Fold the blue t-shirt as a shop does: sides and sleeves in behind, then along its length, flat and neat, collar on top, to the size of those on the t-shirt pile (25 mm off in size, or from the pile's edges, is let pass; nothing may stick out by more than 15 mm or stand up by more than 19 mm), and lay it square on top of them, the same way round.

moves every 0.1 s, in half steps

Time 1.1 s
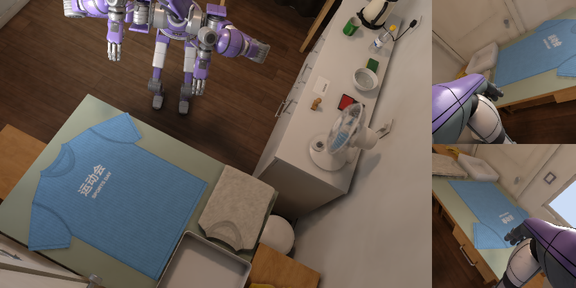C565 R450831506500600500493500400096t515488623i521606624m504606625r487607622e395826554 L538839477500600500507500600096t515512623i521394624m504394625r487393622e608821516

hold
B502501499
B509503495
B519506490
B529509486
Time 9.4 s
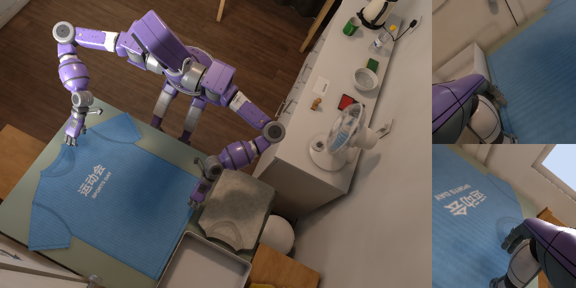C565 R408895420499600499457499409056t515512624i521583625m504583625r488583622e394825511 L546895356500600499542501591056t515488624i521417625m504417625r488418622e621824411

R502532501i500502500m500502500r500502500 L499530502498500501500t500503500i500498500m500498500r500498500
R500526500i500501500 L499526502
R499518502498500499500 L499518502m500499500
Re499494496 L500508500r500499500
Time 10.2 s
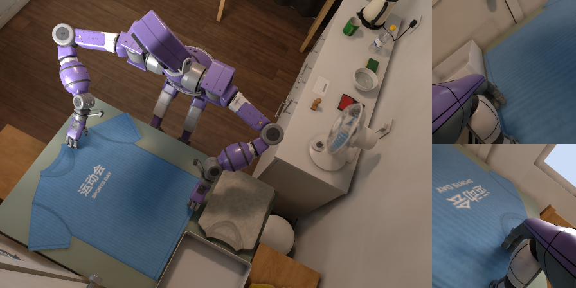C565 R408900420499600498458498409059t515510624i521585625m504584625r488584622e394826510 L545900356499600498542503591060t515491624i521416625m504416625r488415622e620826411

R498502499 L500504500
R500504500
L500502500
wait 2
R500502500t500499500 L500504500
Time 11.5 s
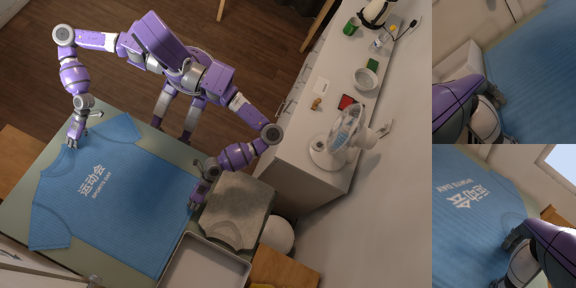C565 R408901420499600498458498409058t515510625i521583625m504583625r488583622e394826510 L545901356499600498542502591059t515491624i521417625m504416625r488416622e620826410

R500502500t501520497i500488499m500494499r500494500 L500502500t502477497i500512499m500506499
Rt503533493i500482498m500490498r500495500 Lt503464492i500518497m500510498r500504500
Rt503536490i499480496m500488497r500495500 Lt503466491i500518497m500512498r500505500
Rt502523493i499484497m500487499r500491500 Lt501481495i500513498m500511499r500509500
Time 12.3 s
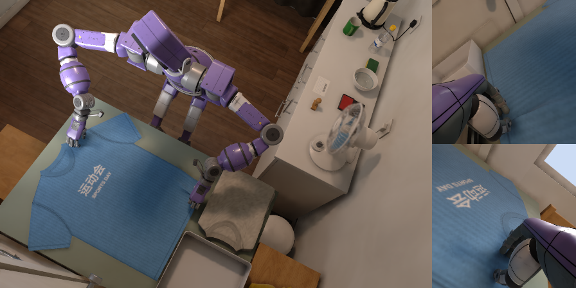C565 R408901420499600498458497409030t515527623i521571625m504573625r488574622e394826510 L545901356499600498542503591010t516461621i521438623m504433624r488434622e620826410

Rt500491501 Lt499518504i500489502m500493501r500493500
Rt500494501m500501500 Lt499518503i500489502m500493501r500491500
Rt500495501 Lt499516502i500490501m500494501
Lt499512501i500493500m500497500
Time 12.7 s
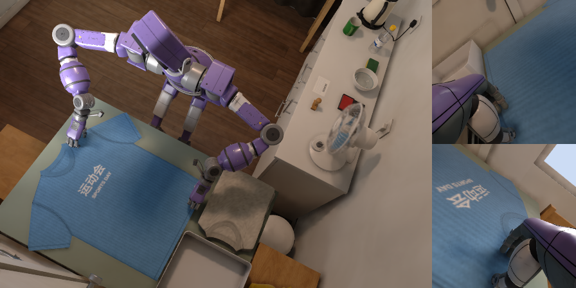C565 R408901420499600498458497409039t515520624i521574625m504574625r488575622e394826510 L545901356499600498542503591037t515478624i521426626m504426625r488425622e620826410

Lt499510501m500499500
Rt500496500
Rt500501500r500496500 Lt500496500i500502500r500505500
Rt501512498i500494499m500497499r500495500 Lt501482497i500509499m500504499
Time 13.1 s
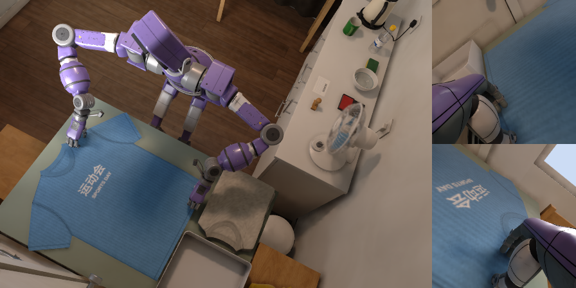C565 R408901420499600498458498409039t515520624i521574625m504574625r488573622e394826510 L545901356499600498542503591042t515481625i521424625m504426625r488427622e620826410

Rt502523495i499488498m500493499r500495500 Lt503470492i500516497m500507498
Rt503531490i499483496m500491497 Lt504465488i499519496m500510498r500502500
Rt503527490i499484496m500490498r500496500 Lt503475490i499515496m500509498r500504500
Rt501513495i500491498m500493499r500495500 Lt500492498i500507499m500506499r500505500
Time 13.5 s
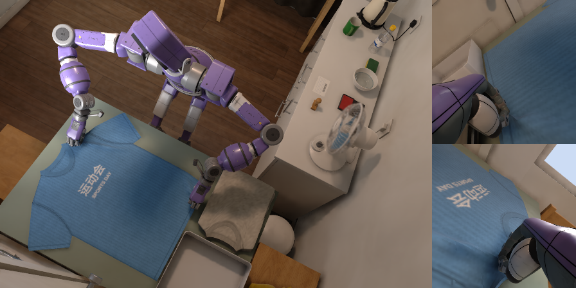C565 R408901420499600498458498409000t518549616i520558622m504564623r488568622e394826510 L545901356499600498542503591000t518449616i520441622m504436623r488432622e620826410

Rt499499502i500498500r500494500 Lt499504503i500502500m500503500r500506500
Rt499495504i500498501m500498501r500494500 Lt499508505i500500501m500502501r500505500
Rt499493504i500500501r500495500 Lt499508504i500499501r500505500
Rt499493504r500496500 Lt499508504i500499501r500504500
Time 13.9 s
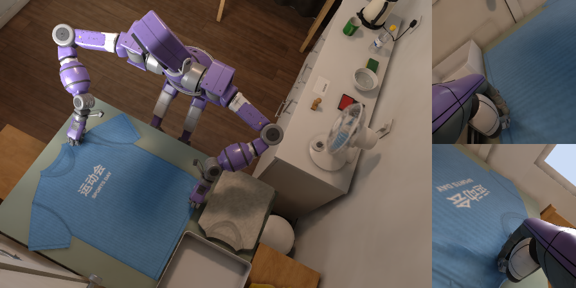C565 R408901420499600498458498409000t517545620i520558623m504561624r488561622e394826510 L545901356499600498542503591002t516456620i520441624m504438624r488438622e620826410

Rt499497502i500499500m500499501r500496500 Lt500503502i500500501m500501501r500503500
Lt500496499i500503499m500503500r500502500
Rt500505499i500497500m500497500 Lt501491497i500505498m500504499r500502500
Rt502514494i500491497m500494498r500498500 Lt502482492i500511496m500507498r500502500
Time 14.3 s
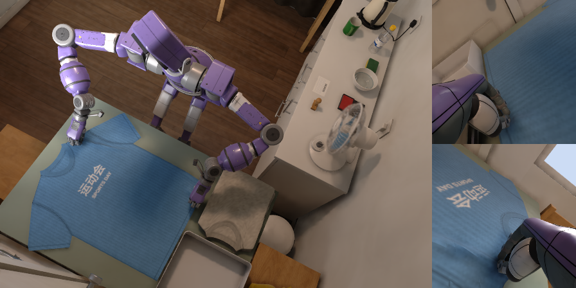C565 R408901420499600498458498409000t516544621i520556624m504559624r488558622e394826510 L545901356499600498542503591000t516454620i521443623m504441624r488441622e620826410

Rt503520490i500488495m500492497 Lt502481491i500511496m500507498
Rt503521489i500486494m500492497r500498500 Lt503482490i499513495m500506498r500501500
Rr500498500 Lt499513505i500496502m500497502
Ri499485494 Li500499502m500498503
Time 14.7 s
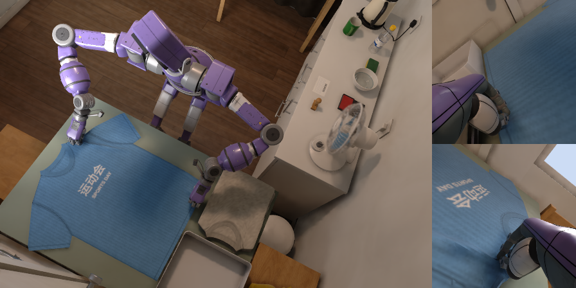C565 R408901420499600498458498409000t516551618i522556624m504552622r488555622e394826510 L545901356499600498542503591000t515454621i520442624m504444624r488442622e620826410

Rt503515493i498486495r500498500
Rt502511495i498487495m500498500r500498500 Lt500502501i500499500m500499500r500502500
Rt502507497i498489496m500499500 Lt502486496i500506498m500502499r500504500
Rt502504499i499490497m500500501r500498500 Lt503478491i499510495m500505497
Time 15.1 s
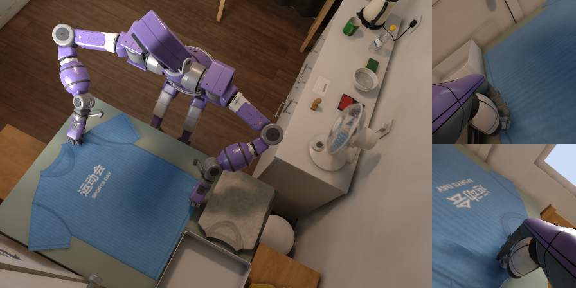C565 R408901420499600498458498409000t515550619i521557625m504552623r488553622e394826510 L545901356499600498542503591000t515455622i521444624m504444624r488445622e620826410

Rt502506497i499489496m501499500 Lt503479491i499511496
Rt503517491i499483493m501496498 Lt504477488i499514494m500507497
Rt504520489i499482492m501494498r500499500 Lt504478487i500515493
Rt504520489 Lt504478487i500516493
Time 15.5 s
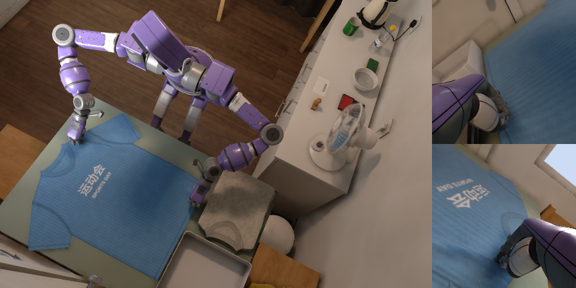C565 R408901420499600498458497409000t515551620i522556625m505552623r488552622e394826510 L545901356499600498542503591000t515449620i522443624m504447623r488446622e620826410

Ri498482492 Li499517493m501506498r500501500
Rt499489505i498500501m499502502r500497500
Rt500493505i499497501m499499502r500495500 Lt500508505i499501501m500501502r500505500
Rt500494504i502495500m499498501 Lt500507505i500502501m500502502r500505500
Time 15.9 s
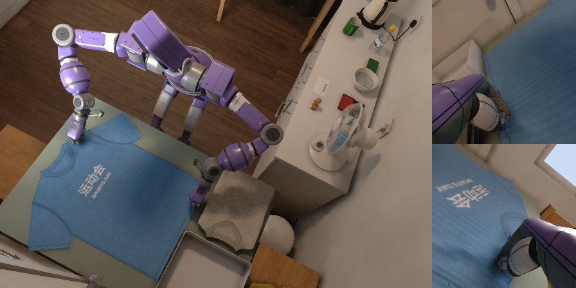C565 R408901420499600497458497409000t515546623i521556626m504552625r488548622e394826510 L545901356499600498542503591000t515451622i521443625m504448625r488449622e620826410

Rt500499502i501493499m500496500 Li500503500m500503501r500505500
Rt500501501i500492498m500495500 Lt500500501i500505500m500505500
Li500506500
Rt501505498i499493498m501497499 Li500506499
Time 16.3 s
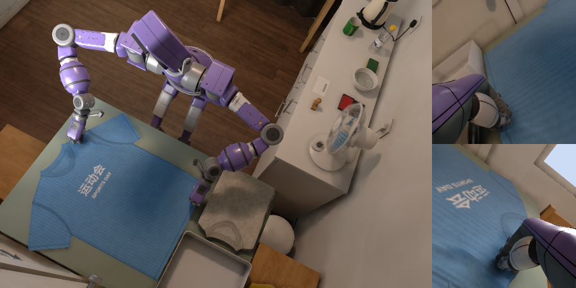C565 R408901420499600497458497409000t515545625i522554626m503549626r488547622e394826510 L545901356499600497542503591000t515455624i521445627m504451626r488453622e620826410

Rt502521491i498483494m501492496 Li500508498
Rt504533483i497476489m502488493 Lt501489496i499510496m501505498
Rt504535482i496475488m501488493 Lt503476489i498517493m501508496
Lt505466481i497523489m501511493
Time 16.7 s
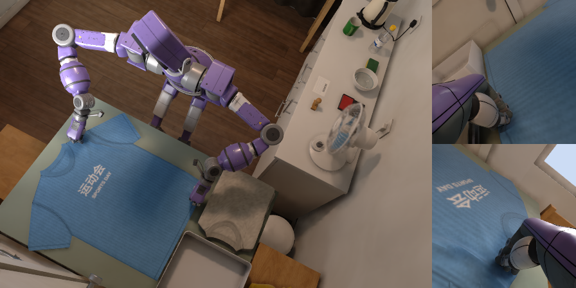C565 R408901420499600498458497409000t514551623i522551626m503547625r488547622e394826510 L545901356499600497542503591000t515452624i523447626m504452626r488453622e620826410

hold
Ri496477489 Lt505470483
hold
Ri496478489 Li497522489m498510494
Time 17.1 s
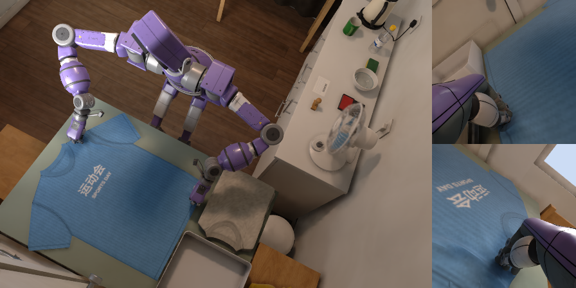C565 R408901420499600498458497409000t515551623i523551626m505547625r488547622e394826510 L545901356499600498542503591000t516452623i522446627m507453625r488453622e620826410

R501500498t504524488i496482492m500493496r500502500 Lt502477487i497518492m497507495r500498500
R501496498t502512495i497489496m500496498r500501500 L502498501t501491495i498511495m498502498r500497500
R501494498t501492501i498500499m500506501r500507500 L500496500t501511501i498497499m501492500r500491500
R500492500t501490502i498501500m500503501r500501500 L500492500t500516505i498491502m501493502r500496500
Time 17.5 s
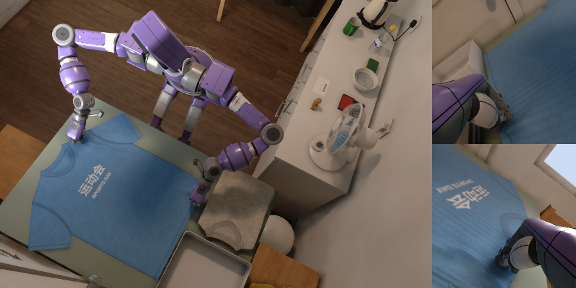C565 R409900420499600498458498409000t514549623i522554627m504548625r488550622e394826510 L545900356499600498542503591000t514444618i522451624m504453622r488447622e620826411

R502494501t501490501i499501499m500506500r500506500 L500492500t501520505i499492501m500490502r500493500
R502494499502500501500t500492501i499499499m500503500r500501500 L500492500t501518506i500494502m500492503r500498500
R501494498t500488501i500506500m500509501r500507500 L498494499502502501500t501523506i499489502m500490502r500493500
R501492498t500490502i500502500m499505502r500501500 L498494499t501520507i500492503m500491504r500499500
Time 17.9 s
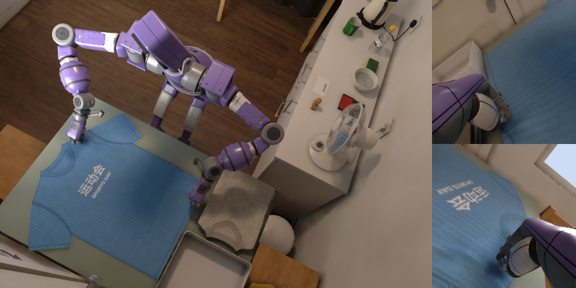C565 R409899420499600499458498409000t515542623i522557626m504553625r488555622e394825510 L545899356499600499543502590000t514444617i522450623m504452621r488442622e620825411

R501492498t499487502i500504500m499510502r500506500 L500492500t501524507i499488502m500486504r500494500
R502492499t500496500i499500499m500503500r500502500 L499492502t501521507i500491502m500491504r499500500
R502496499t500493500i499505499m500508499r500508500 Lt500526506i500486503m499486504r500495500
R503498497t501499500i499501499m501501499r500502500 Lt499523507i502490505m499490505r500501500e497490495
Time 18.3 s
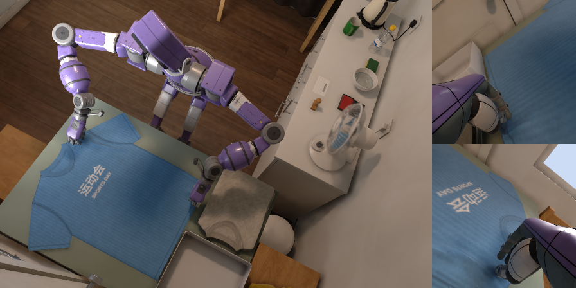C565 R409898420499600498458498409011t515534624i521560625m504560625r488560622e393825510 L545898356499600499543502590000t514445616i522450622m504450621r487439622e620825411

R505500495t500494501i500506500m500506500r500506500 L498500499t499528506i501484505m499485505r500496500
R505502495t500490500i500509500m500509500r500510500 Lt499533507i501482505m498480505r500491500
R503502497t500485500i500515500m500514500r500513500 L499502502t499536506i503475504m498476504r500487500
Rt500483500i500517500m500517500r500515500 L499500502t499529502i500480501m500482501r500484500
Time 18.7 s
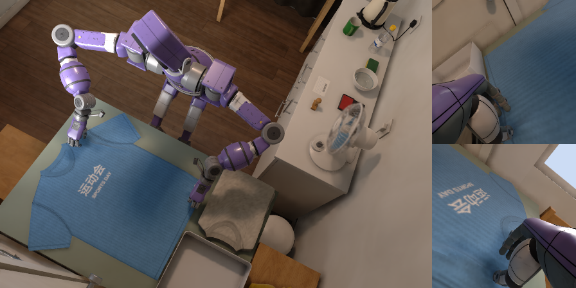C565 R410898419499600499458498409034t515522624i521572625m504571625r488571622e393825508 L545898356499600498543502590032t513477622i524430627m502429626r487429622e620824410

Rt500482500i500518500m500517500r500518500 Lt500521501i499479500m501481500r501487500
Rt500482500i500518500m500519500r500518500 Lt501519501i498480499m502482500r500482500
Rt500481500i500517500m500518500r500517500 Lt501519501i499481499m501480500r500483500
Rt501484500i500515500m500516500r500516499 Lt501515501i499484498m501481500r500480500
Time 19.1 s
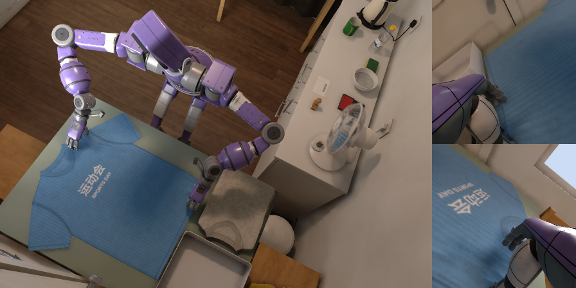C565 R410898419499600498458498409080t515500625i521594626m504594625r488593622e393825508 L545898356499600498543502590081t514501624i522404627m504406626r487407622e620824410

Lt501512500m500486500r500488499
Lt501507499i499494498r500491499
Rt500499500r500502500 Lt501503500i499498499m500498499
Ri500499500r500500501 Lt500499501i499501500m500502499r500499500
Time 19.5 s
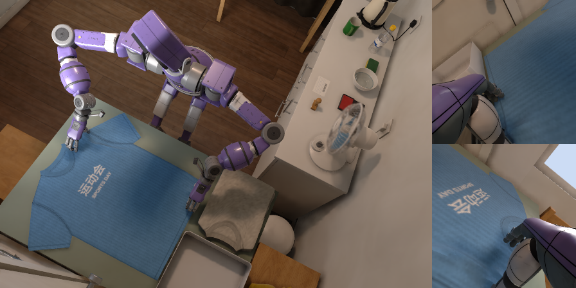C565 R410898419499600498458498409093t515492624i521601625m504601625r487602621e393825508 L545898356499600499543502590096t515510623i521396625m504396626r487396621e620824410

R500504500t500501500 L500504500t500498501r500501500
R500508500t500501500i500501500 L500508500501498498500t500499500i500500501m501500500r500500501
R500512500i500501500 L500514500m500499500
R500514500t500499500r500501499 L498516499r500499500
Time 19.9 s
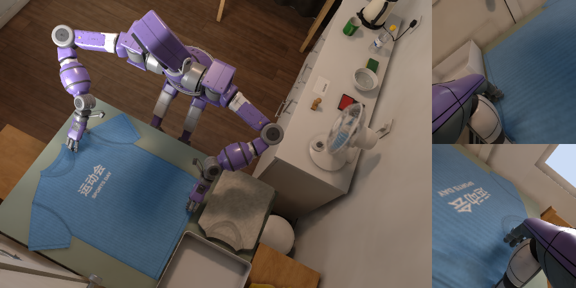C565 R410899419499600498458498409093t515493624i521601625m504601625r488601622e393826508 L545900357500600499542501591096t515509624i521397625m504397625r487396622e619824410

R500516500 L500514500t500502500i500499500m500499500r500499500
R500514500 L500512500m500499500
R500508500 L500508500
Lm500499500
hold
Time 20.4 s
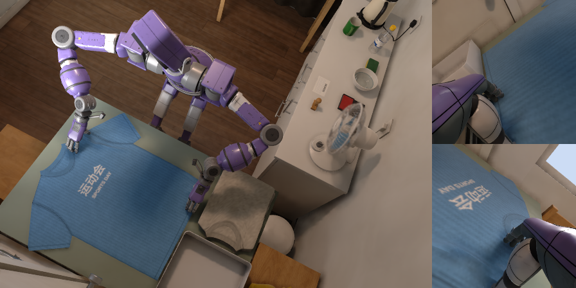C565 R410901419499600498458498409093t515492624i521601626m504601625r487602621e393826507 L545901356499600498542502591096t515510624i521396625m504397625r487395622e619825409

Lm500498500
Rt500501500i500498500m501498500r500497500 Lt501496501i500503500m500502500r500501500
Rt500503500m500499500r500494500 Lt501492502i500505501r500506500
Rt500517503i500490502m500494500r500494500 Lt501484503i500508502m500505500r500508500
Rt501533502i499482502m500490500r500495500 Lt501479503i500510502m500507501r500507500
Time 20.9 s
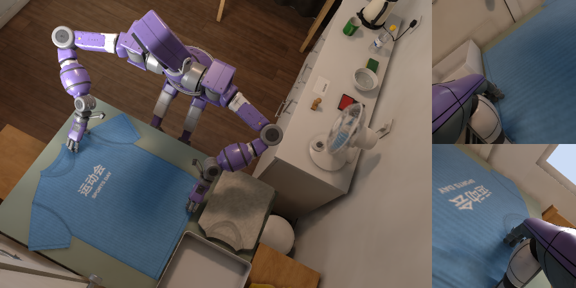C565 R410901419499600499458498409090t515494624i521598626m504600625r488597621e393826507 L545901357499600499542502591094t515508624i521400626m504397625r487400622e619825409

Rt501539501i499479502m500488501 Lt501484503i500507502m500505501
Rt502531499i500485500m500492500r500497500 Lt500491501i500503500r500502500
R499508498500500500500t502528496i500490499m500493500r500496500 Lt501486501i500505500m500504500r500502500
Rt502521495i500493498m500494499r500495500 Lt501473500i500512501m500508500
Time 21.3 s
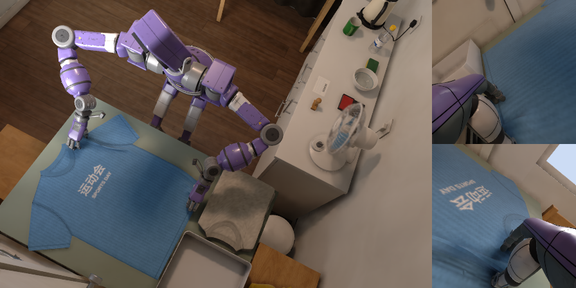C565 R410901419500600499458499409046t515521626i521578627m504588625r488593621e393826507 L545901357500600499542501591081t515500626i521406627m504401625r488404622e619825409

Rt502519494i500490497m500489499r500496500 Lt502464498i499517501m500511500
Rt500499498i500498498m500495499 Lt502466496i499516500m500510500r500502500
Rt499477502i500510500m500503500 Lt502473495i500512499m500507500r500504500
Rt498468503i500517501m500509501r500501500 Lt502475490i500521495m500518498r500508500
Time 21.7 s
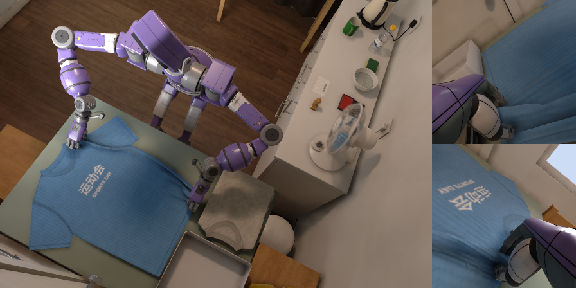C565 R410901419499600499458498409032t516530623i520574625m504581624r488589621e393826507 L544901356499600499542502591035t516467623i520420627m504413625r488407622e619825409

Rt499471501i501518500m500510501 Lt501488495i500521495m500520498r500512500
Rt499475499i501513499 Lt500500499i500514497m500515499r500515500
Rt500480499i501506499m500502500 Lt499510504i500503500r500517500
Rt500485499i500499500 Lt499511504m500503501r500518500
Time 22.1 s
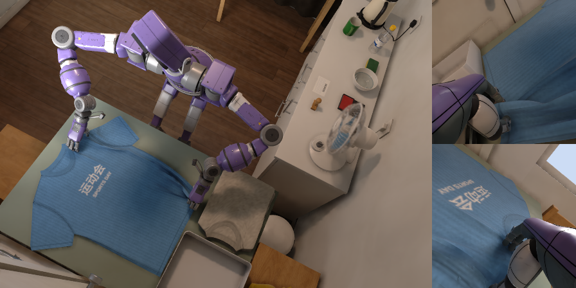C565 R410901419499600499458499409075t515501624i521593625m504590625r488590621e393826507 L544901356499600498542502591012t517460620i520436624m504430624r488423622e619825409

R499504502t500502500i500493500m500496500r500496500 Lt499508503i500498501m500501501r500511500
Lt499513503i500491502m500494501r500498500
Rt500508501 Lt499523503i501481502m500485501r500487500
Rt500508500 Lt499527502i501477501m500483501r500481500
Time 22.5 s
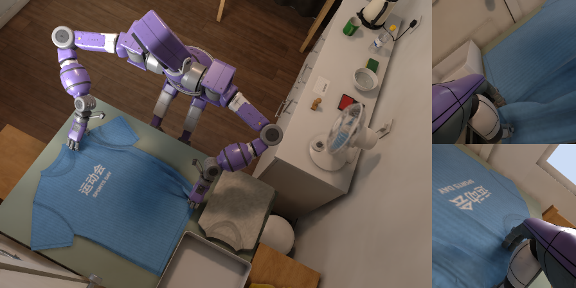C565 R410901419499600499458498409072t515500624i521586625m504588625r488587621e393826507 L544901356499600498542502591029t515472624i521430626m504426625r487428622e619825409

Rt500506501i500497500m500499500r500498500 Lt500526500i501479499m500484500r500484500
Rt501520500i499489500m500495500r500495500 Lt500522498i500485498m500489499r500490499
Rt502533497i499482499m500490499r500494500 Lt501519498i500494499m500492499
Rt502535496i499482498m500490499 Lt501514498i499500500
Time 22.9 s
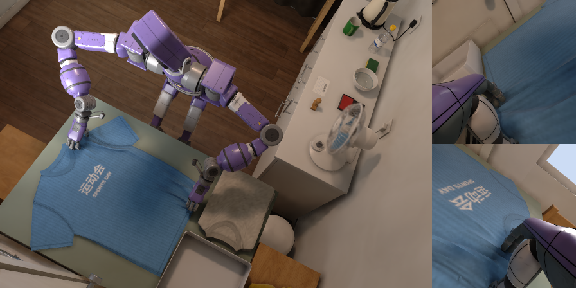C565 R410901419500600499458499409053t515512624i521577625m504583625r488582621e393826507 L545901356499600499542501591073t515496624i521408625m504409625r487412622e619825409

Rt502524496i500487498m500490499r500492500 Lt500508500i500503501m500496500
Rt500507498i500492499m500491499r500488500 Lt500490502i500508501m500502501r500504500
Rt499496501i500497500m500492500r500487500 Lt501475501i500513501m500506501
Rt499493502i500500501r500490500 Lt502463497i499519499m500511500
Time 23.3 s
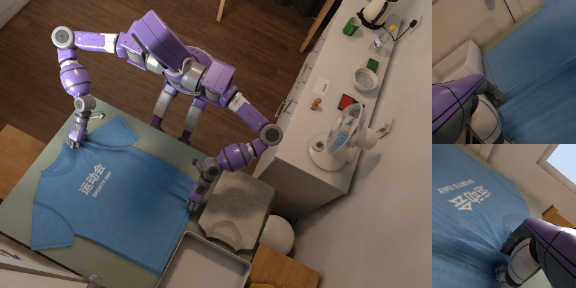C565 R410901419499600499458498409019t516534621i520564623m504573624r488570621e393826507 L544901356499600499542502591071t515498624i521414626m504409625r487414621e619825409

Rt499493502r500494500 Lt502462495i499518498m500511499
Rt499494502m500497501 Lt502473495i500514498m500512499r500505500
Rt499495502i501501501r500498500 Lt500491498i500510498m500511499r500511500
Rt499495501r500498500 Lt499503502i500506500m500510500r500515500
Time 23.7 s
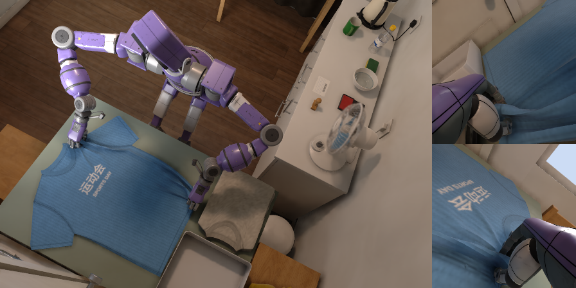C565 R410901418499600498458498409024t516529623i521564624m504571625r488564621e393826507 L544901356499600498542502591020t517462620i521431624m504423624r487420621e619825409

Rm500497500 Lt499508502r500513500
Rr500498500 Lt499508503i500501501r500509500
Rt500497501 Lm500503501r500506500
Lt500505501
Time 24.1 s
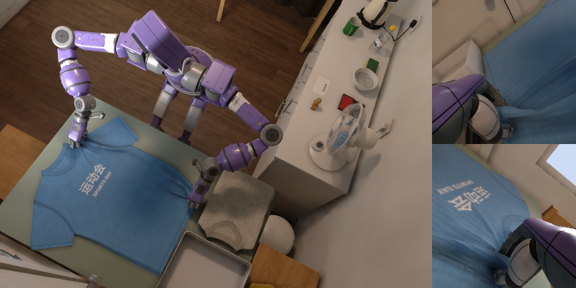C565 R410901418499600498458498409026t515526623i521565625m504571625r488562621e393826507 L544901356499600498542502591023t516469623i520434625m504429625r487434621e619825409

Lr500503500
Lt500504501m500502500
hold
hold
Lt499503501i500500501
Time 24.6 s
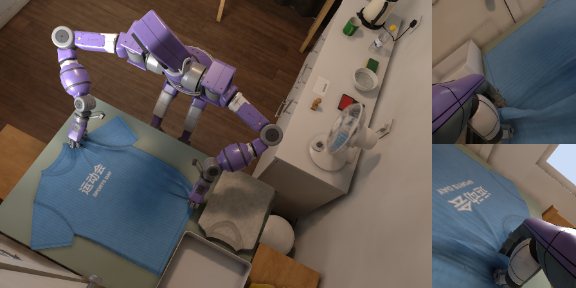C565 R410901419499600498458498409026t515527624i521565625m504570625r488562621e393826507 L544901356499600498542502591024t516471624i520434625m504430625r487437621e619825409

Rt500498500 Lt500502500
Rt501508498i499494499m500494499 Lt500492498i500506499m500505499r500501500
Rt502520494i499488497m500491498 Lt502479493i500513496m500509498
Rt503531488i499482494m500488496 Lt503469488i500519493m500511497
Rt503526489i500485494m501489496r500498500 Li500517494m500510497r500502500
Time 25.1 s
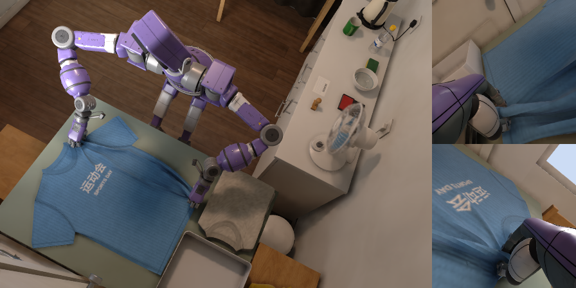C565 R410901419499600499458499409002t517542620i521557623m504561623r488562621e393826507 L544901356499600498542502591003t517457620i521441623m504437623r487438621e619825409

Rt502519492i500487495m501491498r500496500 Lt502481491i499515495m500508498r500503500
R500500500i499485495 Lt502481491r500503500
Rt502519491m500493498r500496500 Lt502480490i499517494m500507498r500503500
Rt502521490i499482494m500492498r500496500 Lt502478489m501508497r500503500
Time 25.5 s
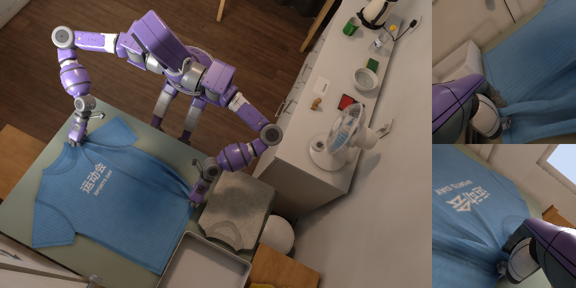C565 R410901419499600499458499409001t517542621i520557624m505559623r488558621e393826507 L544901356499600498542502591002t517458621i521441624m504439624r487441622e619825409

Ri499482493m500492498r500496500 Li500518493r500503500
Rt502523489i499481492m500492497r500496500 Lm501508497r500503500
Rt502524488i498481492m500491497 Lt502477489
Rr500497500 Li498518493m500509497
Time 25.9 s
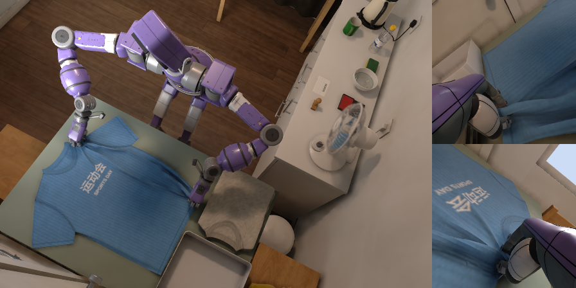C565 R410901419499600499458498409001t517541621i521556625m504557624r488554622e393826507 L545901356499600498542502591002t518457621i522441625m505440624r487444622e619825409

Rt502525488i498480492 Li498519493r500501500
Ri499480491m500491496 Lt502476488i498519492r500502500
Rt503526487i500479491m500491496r500498500 Li498520492m500510497
Ri501479491m501490496r500497500 Lt502475487m500510496r500502500
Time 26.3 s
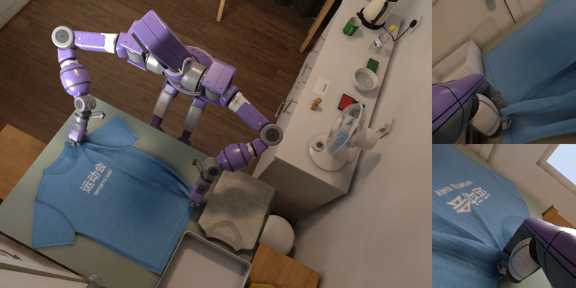C565 R410901419499600499458498409000t515541622i517556625m503556624r487552622e393826507 L544901356499600498542502591002t517458621i519441625m504441625r487445622e619825409

hold
Rt504527487 Lt503474487i501521491
hold
Ri499479490 Lr500501500
Rt502528486i498478490m500490495r500498499
Lm501510496
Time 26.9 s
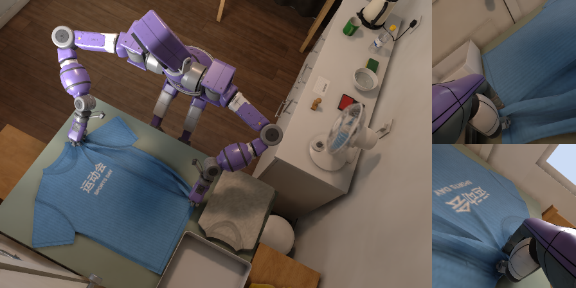C565 R410901419499600499458498409000t517541622i520556626m505556625r487551622e393826507 L544901357499600498542502591001t515458622i516442625m504441625r487446622e619825409

hold
hold
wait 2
R501494498500500500500 L503494497
R501484496t501527487i496479491m500490496 L503484495i503520492m500509496
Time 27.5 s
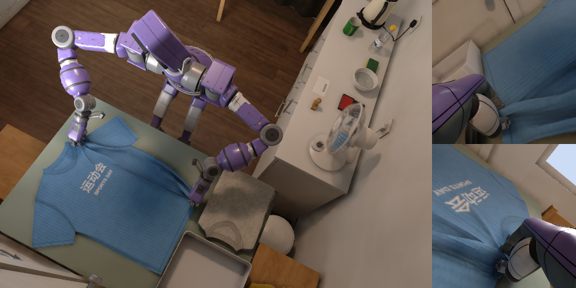C565 R410901419499600499458498409000t518541622i523556626m505556625r487551622e393826507 L544901356499600499542502591001t515458622i516441625m504442625r487447622e619825409

R500476494498500501500t501528486i496478490 L502476494498500499500i503521492
R497472495m500489495 L500474494m500509496
R492470492498500501500t502530485i496477490m500489495r500498500 L494470490496500501500t504473486i504522491m501510496r500501500
R491468485496500501500 L491468485
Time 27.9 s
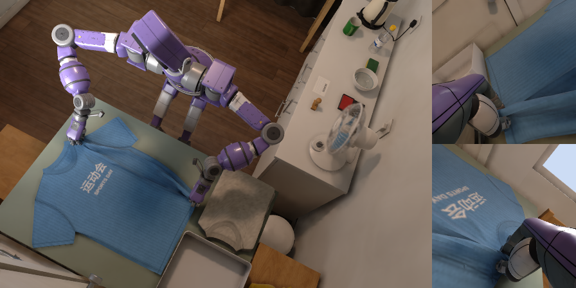C565 R409895417498600497458497409000t517541623i522555626m504556625r487550622e393825508 L544895355499600497542503591001t515458622i516442625m504442625r487447622e620824410

R490468483496500501500 L490468483496500501500
R490468483498500501500m501488494r501498499 L490468483495500503500
R488468484497500503500t502531484i496477489 L492468483
R490466483495500503500 L492468483498500501500r500501500
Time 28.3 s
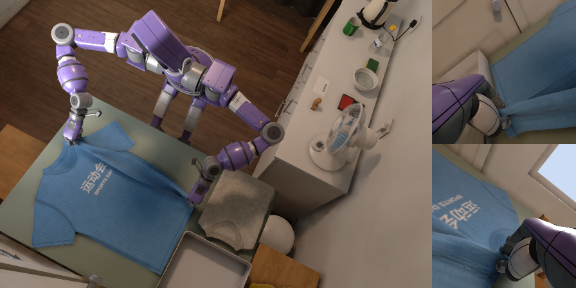C565 R407888414497600495458494409000t518540623i523555627m505555626r487549622e393823508 L542889351498600494542506591001t516458622i518442626m505443625r487448622e619823409

R490466483 L490468483496500501500
R489468485496500501500 L490468483495500503500
R489468485495500503500r500499500 L490468483
R489470485 L491468485498500501500
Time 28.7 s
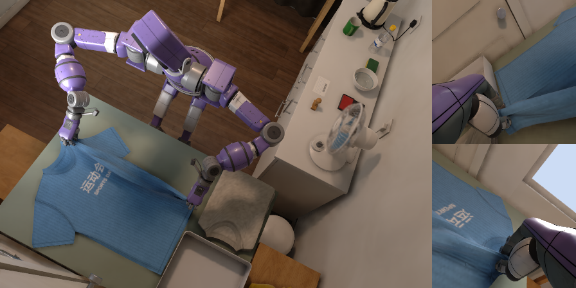C565 R405881410496600491458490410000t518541623i522555626m505555625r488548622e393822508 L540882347497600492542509590001t516458622i518442626m505443625r487449622e618822408

R490468483498500501500 L489468485496500501500
R489468485496500501500 L490468483495500503500
R489468485495500503500 L490468483495500503500
R489470485 L491470485
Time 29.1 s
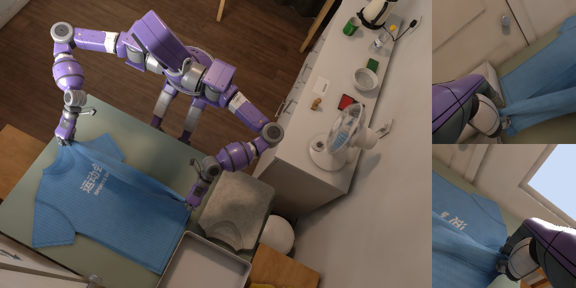C565 R403875407495599489458488410000t518541623i522555626m505555625r488548622e393821506 L538875344495599489542512590001t516458622i518442626m505442625r487449622e617821407

R494480490498500501500 L494480490
hold
R500500500
hold
